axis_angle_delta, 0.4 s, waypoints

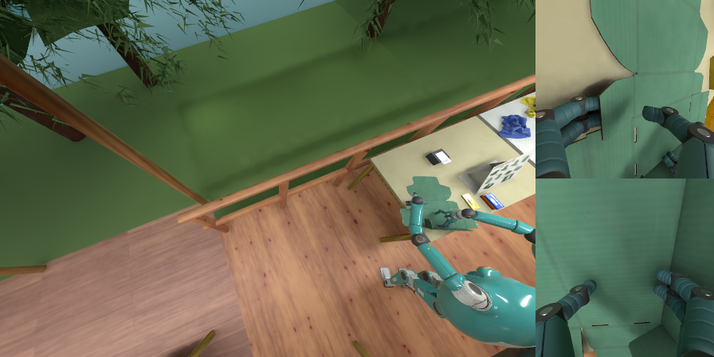R 533 3 19, -1 12 -99, -100 1 1, 80, tips 0 -48 145, 12 50 145, -12 48 146. L 661 146 27, 14 -54 -83, -8 -84 54, 42, tips 0 30 130, 12 -29 131, -12 -28 130. Base. Camera 213 1305 1616, 38 8 -92, 5 -100 -7

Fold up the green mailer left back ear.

right position: -0.1 -0.1 -1.3; rotation: 0.61 0.78 0.11 0.3; gripper: 8.0; thumb: 0.0 -0.2 0.1; index: 0.0 -0.6 0.3; middle: 0.0 0.1 -0.1
left position: 0.4 -4.7 2.7; rotation: 0.99 0.00 0.13 14.0; gripper: 4.1; thumb: 0.0 -0.1 0.0; index: 0.0 0.1 0.0; middle: 0.0 0.0 0.0
base: 0.0 0.0 0.0
